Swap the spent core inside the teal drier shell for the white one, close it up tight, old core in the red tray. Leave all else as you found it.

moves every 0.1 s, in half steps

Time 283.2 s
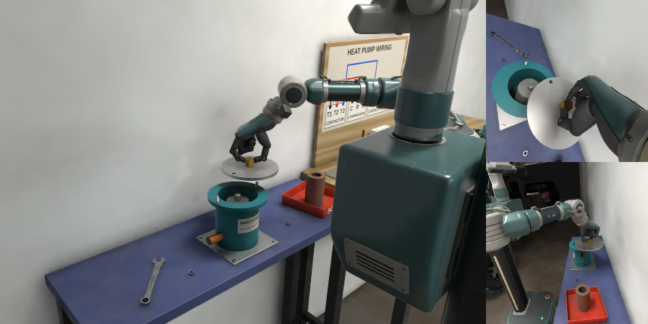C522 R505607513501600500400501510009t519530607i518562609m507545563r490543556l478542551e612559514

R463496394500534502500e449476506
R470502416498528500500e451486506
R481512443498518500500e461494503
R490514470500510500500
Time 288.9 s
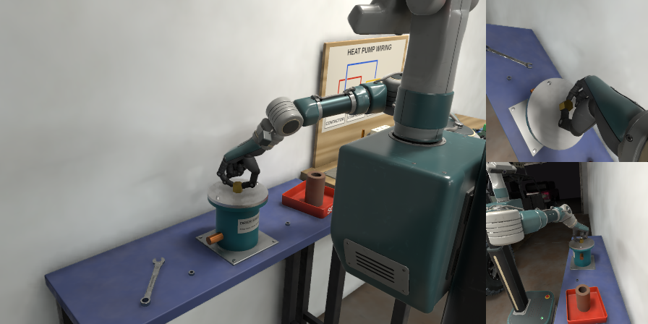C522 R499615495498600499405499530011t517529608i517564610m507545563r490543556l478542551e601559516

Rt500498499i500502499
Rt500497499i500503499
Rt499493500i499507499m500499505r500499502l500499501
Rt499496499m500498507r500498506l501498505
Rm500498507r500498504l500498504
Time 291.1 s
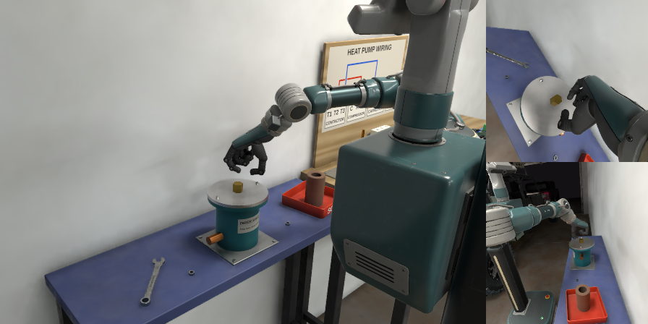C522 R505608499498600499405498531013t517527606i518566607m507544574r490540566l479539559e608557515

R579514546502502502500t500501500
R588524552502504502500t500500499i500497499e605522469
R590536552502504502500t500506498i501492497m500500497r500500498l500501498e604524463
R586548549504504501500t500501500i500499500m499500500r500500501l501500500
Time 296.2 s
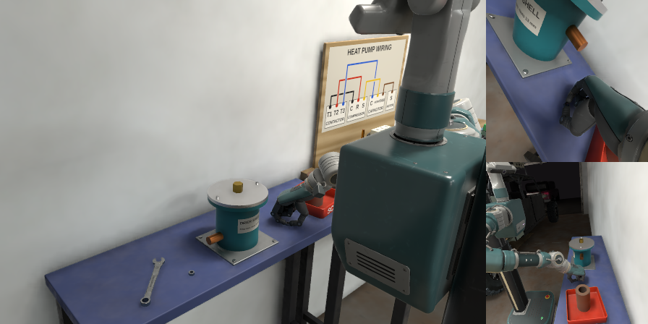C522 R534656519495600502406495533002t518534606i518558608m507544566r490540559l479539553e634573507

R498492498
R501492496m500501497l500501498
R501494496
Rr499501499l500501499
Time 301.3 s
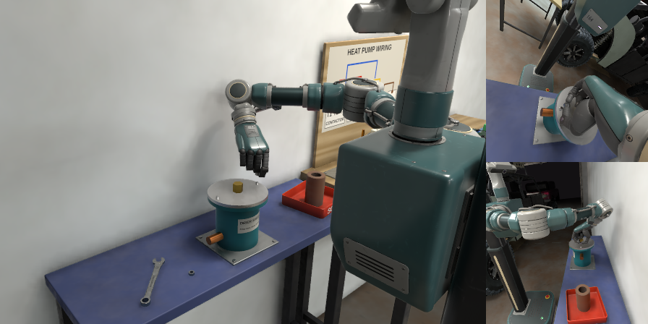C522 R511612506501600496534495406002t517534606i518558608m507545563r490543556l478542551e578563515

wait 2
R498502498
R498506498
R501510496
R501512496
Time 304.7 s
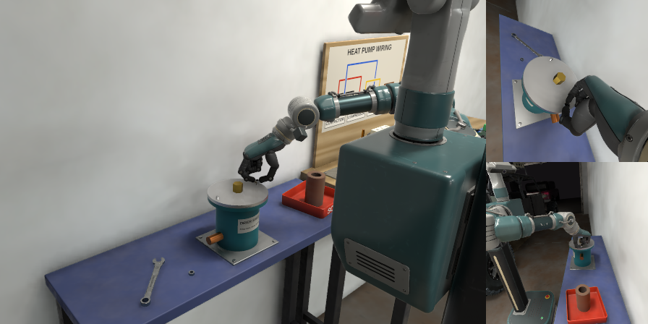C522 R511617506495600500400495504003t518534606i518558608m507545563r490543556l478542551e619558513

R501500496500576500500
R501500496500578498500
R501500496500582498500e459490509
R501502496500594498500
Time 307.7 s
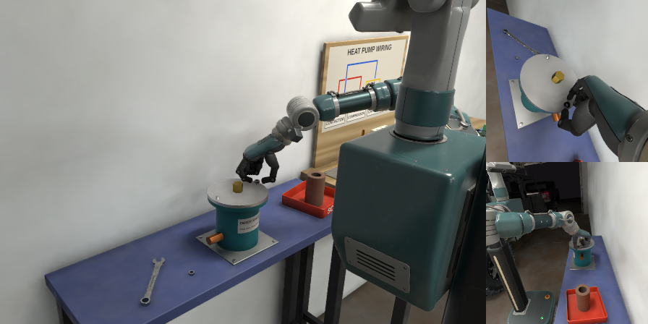C522 R511618506498600500400498500011t518528607i518565608m507543573r490541564l478539558e617555513

R498500500500422500500r500500502e491536507
R498500498500420500500l501500502e474546511
R499500496500412500500
R499498496500400500500
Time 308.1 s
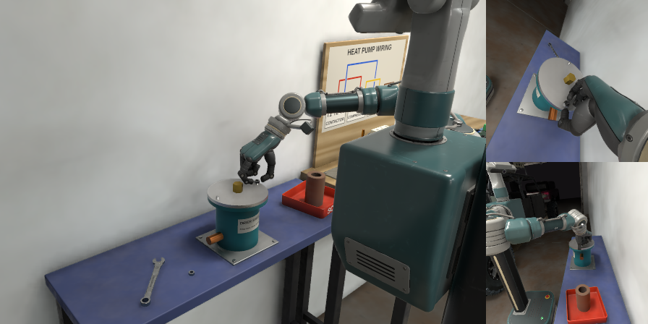C522 R511618507499600499416498445011t518529607i518565608m507544574r490541566l479539560e613562514

R499498494500386500500
R499500494500380500500
R499500492502378500500e386510506
R501500492502378498500e387498498
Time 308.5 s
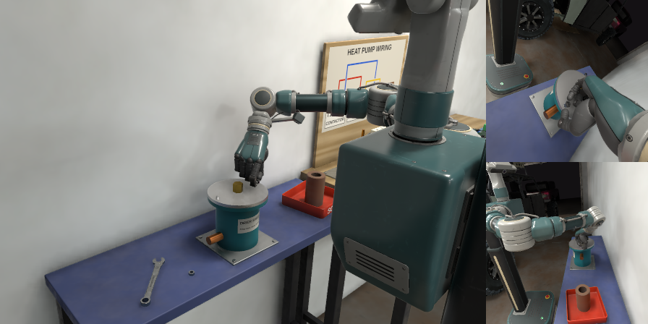C522 R511618506499600499483499402011t518529607i518565608m507544574r490541566l479539560e594566517

R501498494502392498500e398496493
R501498496502434498500
hold
hold
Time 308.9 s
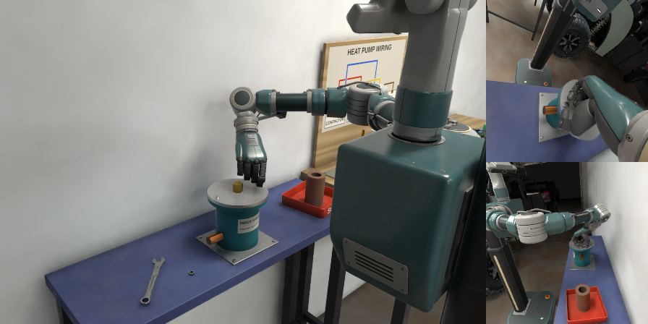C522 R511618506500600500522500402011t518529607i518565608m507544574r490541566l479539560e581566516

R502500498
R500500498500500500500
hold
Rt500504500i501496500
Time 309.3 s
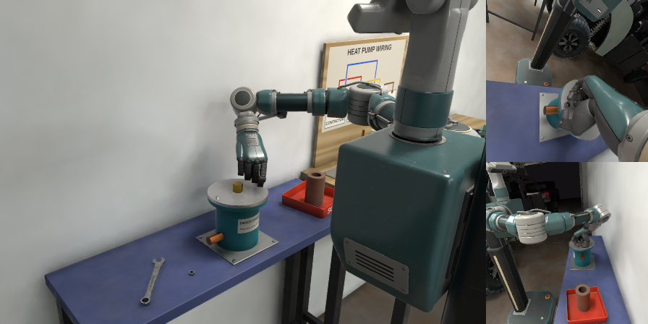C522 R511618506500600499522499402011t518529607i518565608m507544574r490541566l479539560e581566516

Rt500505500i501495500
Ri501495500
Ri500495500
Rt500502500i500495500
Ri499500500
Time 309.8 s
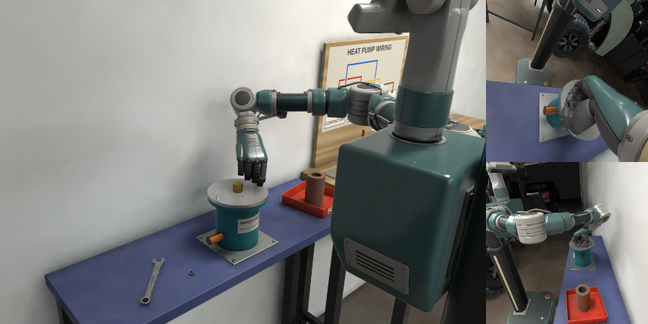C522 R511618506500600499522500402003t518534607i518559609m507544574r490541566l479539560e581566516

Rt500500499i501497498
Rt500503497i501494496m500500498r500500498l500500498
Rt501507496i502490495m500500497r500500497
Rt501507496m500500497r500500497l501500497
R500500498502510500500t501508496i502490495m500500497r500500497
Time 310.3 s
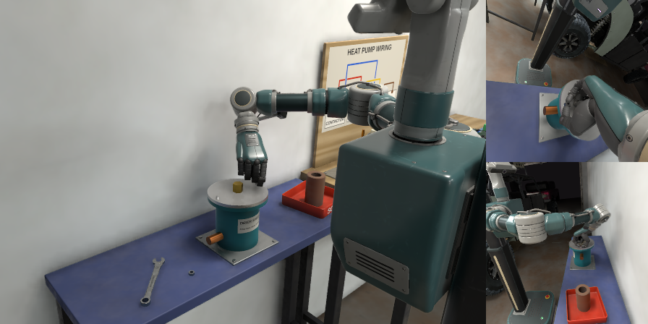C522 R511618506500600500522500402002t518534606i519558608m507544571r490541563l479539557e581566516

R502500500502538500500m500500497r500500497l501501497
R502500500500570500500m500500497r500500497e560500506
R502500500500598500500m500500497r500500497l500500498
R502500500500614498500m500500497r500501497l500500498
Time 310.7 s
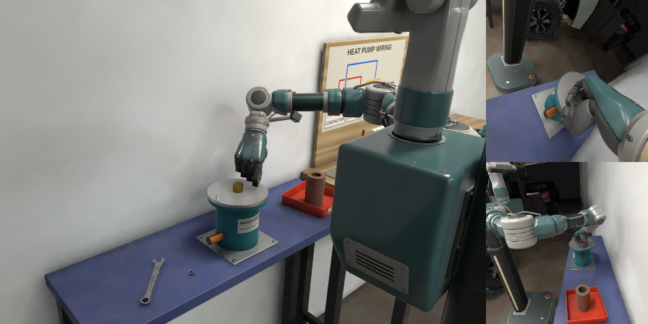C522 R511618506500600500471500404002t518534606i519558608m507544567r490540559l479540554e592566517

R502500500502620500500e608492494
R502500500500618500500m500500497r500501498l500501498
R502500500500608502500e578472486
R502500500500598502500
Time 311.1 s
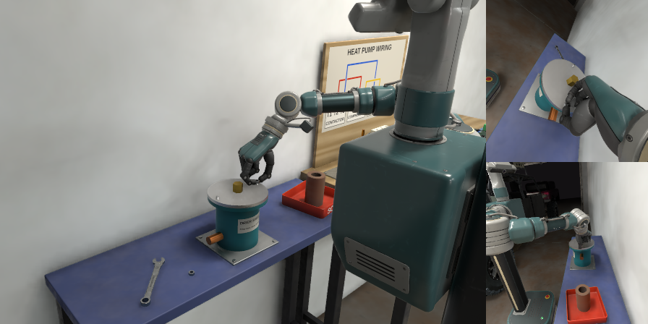C522 R511618506500600500413500451002t518535606i519558608m507544563r491542557l479541552e610563515

R502500498500590500500m500501499r499501499l500501499
R502500498500584500500e530474490
R502500496500580500500
R502500496500580500500e502498498
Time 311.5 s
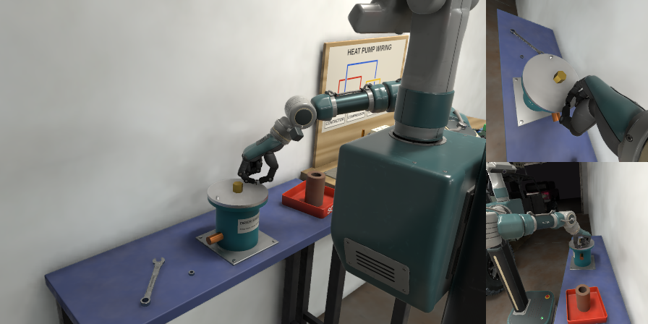C522 R511618506500600500400500507002t518535606i519558608m507545563r490542556l478542551e616557513

R503500494500584498500
R501500496500588498500
R501500494502598498500
R501500496502608500500e426492513
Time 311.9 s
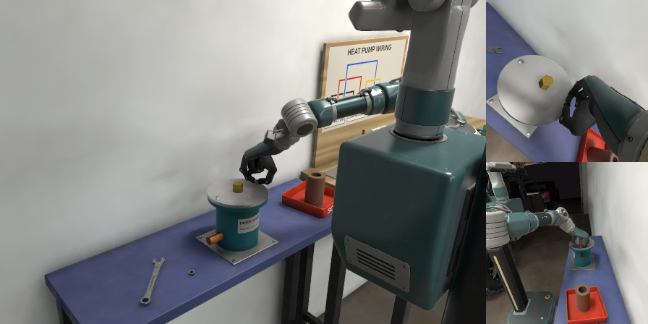C522 R511618506500600500424500565002t518534606i519558608m507545563r490542556l478542551e611558514

R501500496502616498500
R501500496502618498500e386488508
R501500496502592498500
R501500496502548498500
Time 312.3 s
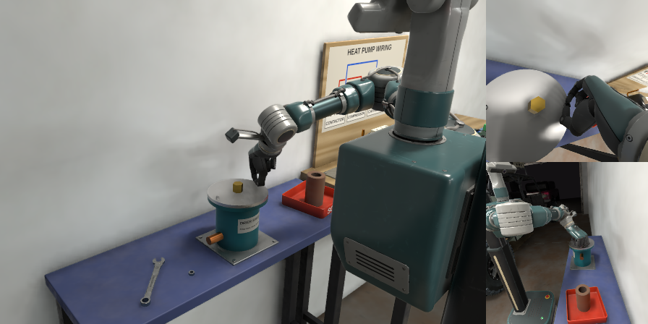C522 R511618506500600500482500598002t518534606i519558608m507545563r490542556l478542551e592556516

hold
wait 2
R499500496500500500500
Rt500505498i501492496r500501500
R501500496500496500500t500502499i500498499r500501500
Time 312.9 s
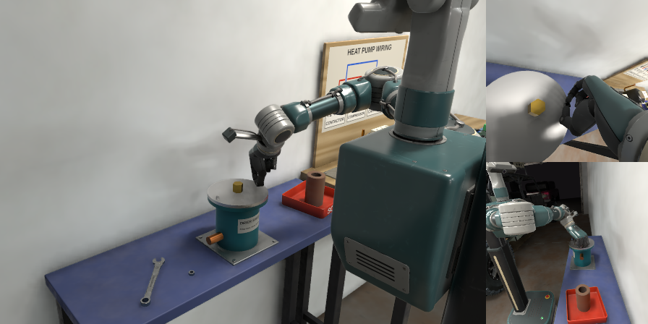C522 R511618506500600500485500599002t518534606i518558608m507545563r490542556l478542551e590556516

R502498496500486500500t500499500i500501500r500499500
R502498496498462500500t500498500r500499500
R500498498498436500500t500497501i500502500
R500498498500408502500t500497500i500502500e594506494
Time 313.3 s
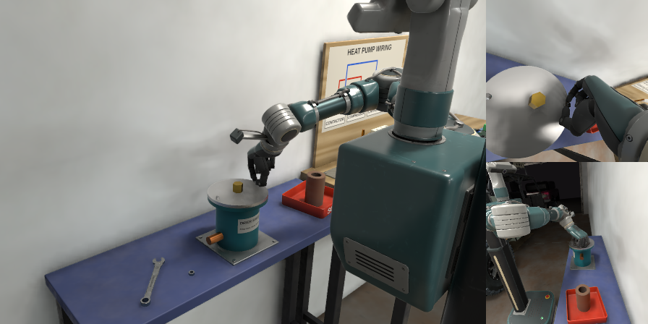C522 R511618506501600499461501592006t518532606i518560609m507545563r490542556l478542551e597556516

R500498500499394504500t500496500i500506499m500499502r500500502l500499501
R500496498499394504500t500498500m500499506r500500504l500499504e591506485
R498498500500402502500i499503499m500498507r500499503l500499503
R496498499500410502500i499500500m500499507r500499506l501499505e542496489
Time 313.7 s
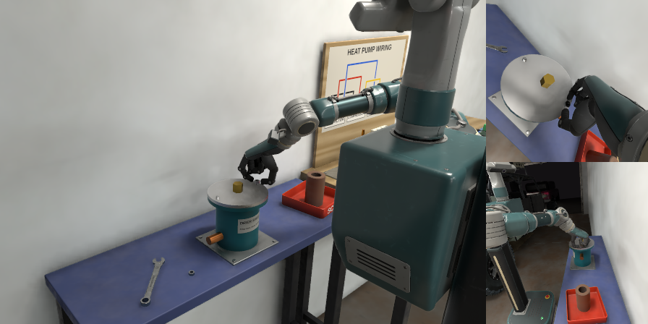C522 R512618506501600500411501545011t518529606i518566608m507543568r490541559l478540554e614557514

R496500499500416502500m500500505l500500503
R498496500499420504500m499501504r500499504l500500503
R498496498500422502500r500500502
R498498500500420502500r500500502e489534507
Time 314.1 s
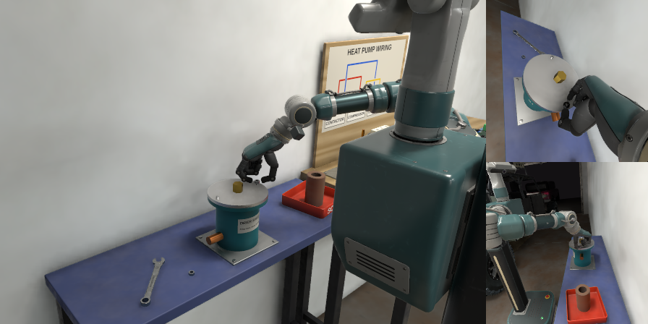C522 R511618506500600500400500491010t518529606i517565608m506543574r490540565l478540558e616558513

R498500498500418500500l501500501e474554511
R499502496500410500500
R499502494500396500500
R499500494500384502500l500499501
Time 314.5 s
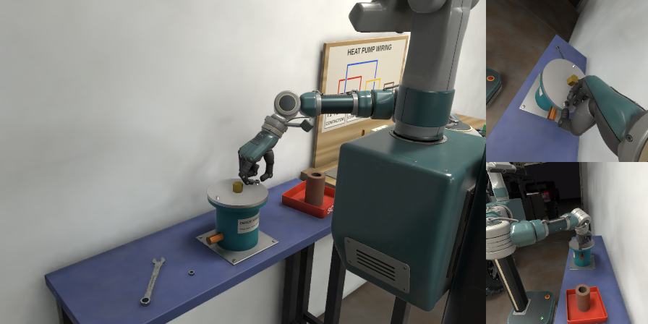C522 R511618506501600500425500434011t518529606i517565608m506543574r490540566l479540559e608567516

R499500494500380502500
R501500494500380500500
R501500492500382498500e387494498
R501500494500410498500e414482495
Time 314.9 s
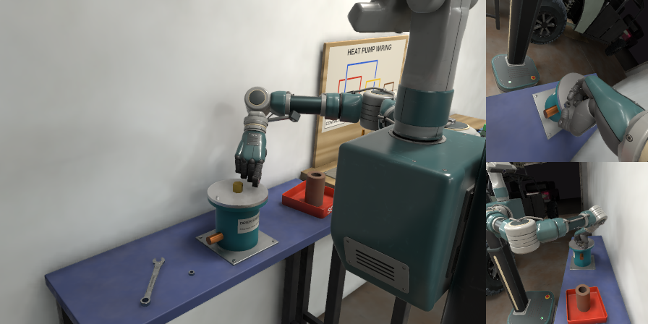C522 R511618506500600499497499400011t518529606i517565608m506543574r490540566l478539559e588569516

R501498496502454500500
R502500498502486500500
hold
R500500498
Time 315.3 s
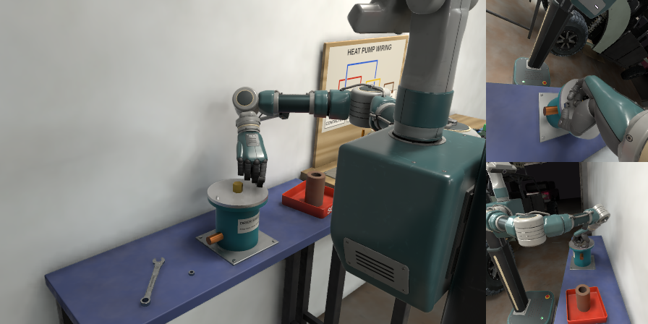C522 R511618506499600499518500402011t518529606i517565608m506543574r490540566l478539559e582567516

hold
hold
Rt500505500i501495500
R500498498
Ri501495500
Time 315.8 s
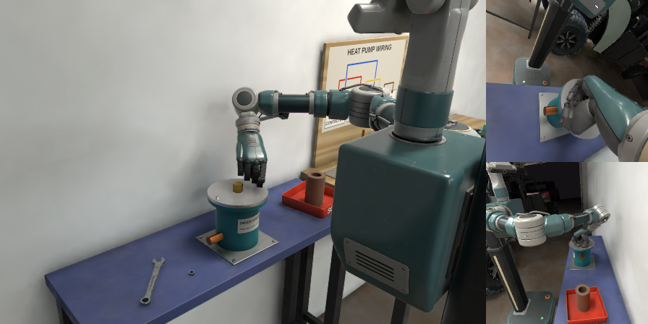C522 R511618506500600500518500402005t518533606i518562608m506543574r490540566l478539559e582567516

Ri500495500
Rt500501500i500495500
Rt500497499i500499499
R500500498t500501498i501496497m500500499r500500499l501500499
Rt501506497i502493496m501500497r500500497l501500497
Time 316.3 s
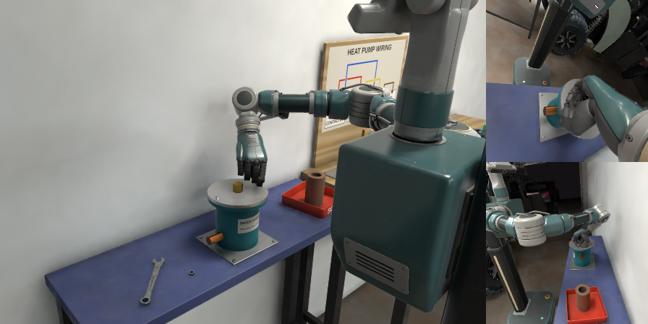C522 R511618506500600500518500402004t518533605i518559608m506543574r490540566l479539559e582567516

Rt501508497i502492496
Ri501492496m500500497r500500497l501500497
R502500498500516500500t501508497i501490495m500500497r500500497
R502500498500542498500m500500497r500500497l500500498
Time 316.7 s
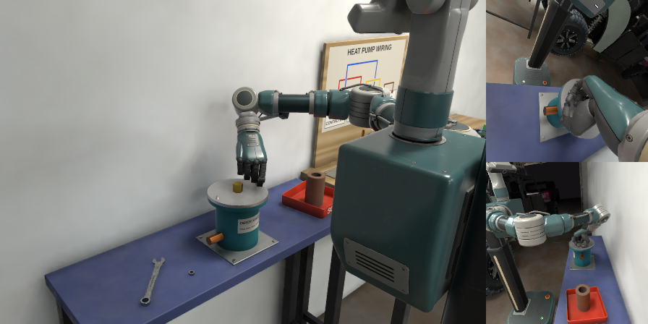C522 R511618506500600500514500401002t518535605i519558608m506543570r490540562l479539556e583567516

R502500500500574498500m500500497r500500497l500500498
R502502500502600498500m500500497r500500497l500501498e590498503
R502502500502616500500
R502502500502622500500m500500497r500501498l500501498
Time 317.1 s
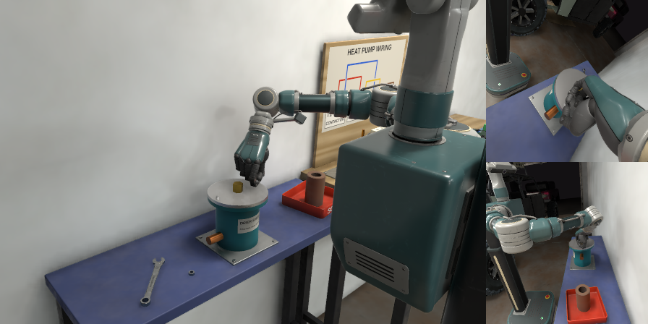C522 R511618506501600501454501411002t518535606i519558608m506544566r490540559l479540553e599567516

R502500500500616502500e597484486
R502500500500604502500e576472486
R502500498500596502500m500501499r499501499l500501499
R500500498500590500500
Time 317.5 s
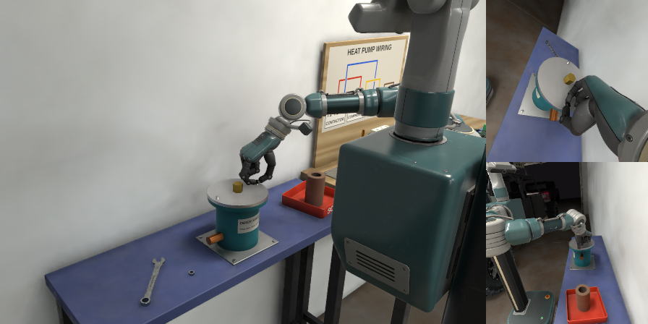C522 R511618506500600500406500465002t518535606i519558608m506544564r490541557l478541552e614563514

R501500496500584500500e521480493
R502502496500582498500m500501499r500501499
R502502496500584498500e498506502
R501502496500590498500
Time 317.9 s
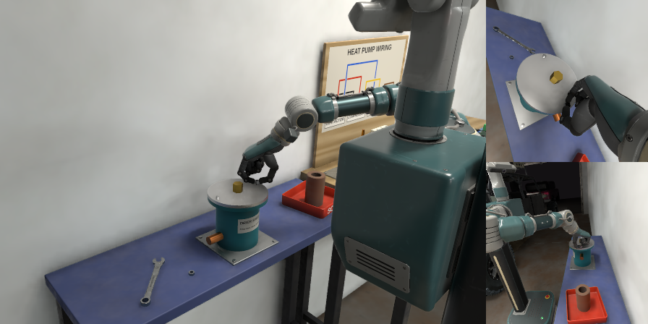C522 R511618506501600500403501522002t518535606i519558608m506545563r490542556l478541551e616560513

R501502494502596500500
R501502494502606498500e432494513
R501502494500614498500
R501502496500618498500e390492510
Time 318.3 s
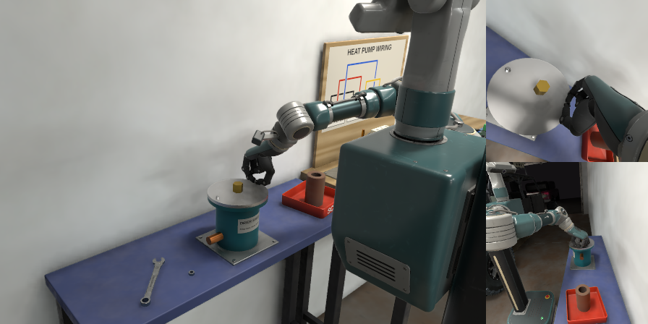C522 R511618506500600499441500581003t518535606i519558608m506545562r490542556l478541551e604560516

R501502496502604498500
R501500496502562496500
hold
hold
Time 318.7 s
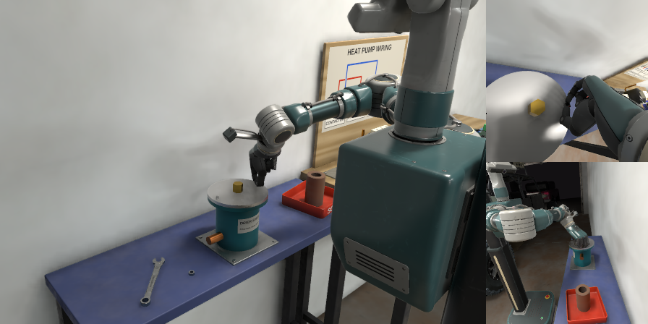C522 R511618506499600500485500599003t517534606i519558608m506545562r490542556l478541551e591560516

R501500496500496498500t501507497i501492496r500501500
R501500496500490500500t500503498i500496498
R501498496500466500500t500499500i500501500r500499500
R500498498500436500500r500499500e569498499
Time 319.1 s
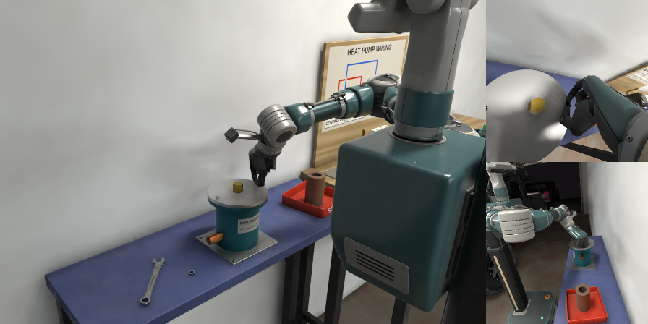C522 R511618506500600500475500597003t518534606i518559608m506545562r490542556l478541551e593560516

R500496498498408500500t500497500i501502500
R500498498498394502500t500497501i500502500
R500496498499394504500t499495500i499505499m500500501e591500483
R498498500499402504500t500497500m500499505r500498503l501498502
